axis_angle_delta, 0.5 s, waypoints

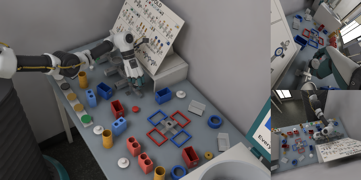R 461 -548 92, 0 -1 -100, -70 -71 0, 37, tips 16 20 124, 25 71 125, 6 73 125, -10 42 56, -22 42 51. Base. Camera -514 -887 1186, 63 23 -74, 34 -94 0

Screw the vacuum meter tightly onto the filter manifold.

position: -0.1 0.2 0.0; rotation: 0.72 0.70 0.02 0.7; gripper: 2.2; thumb: -0.2 1.6 -0.4; index: -0.2 -0.8 -0.2; middle: 0.0 -0.8 -0.3; ring: 0.0 0.0 0.0; little: 0.0 0.0 0.0
base: 0.0 0.0 0.0
